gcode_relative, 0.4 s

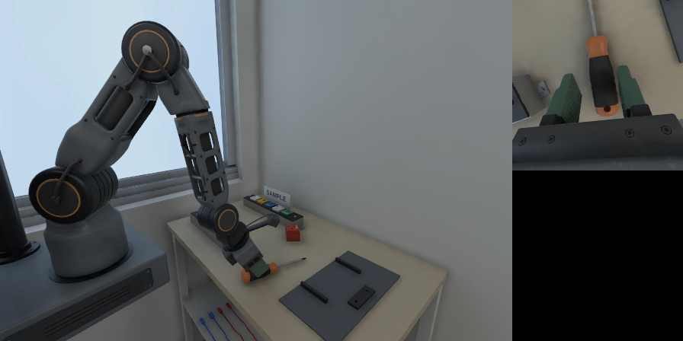R 363 -215 46, 52 -11 -85, -38 -92 -11, 46. Base. Camera -28 -588 438, 70 66 -26, 68 -73 -2

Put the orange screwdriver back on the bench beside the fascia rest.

G91 G1 X-13.3 Y9.6 Z36.4
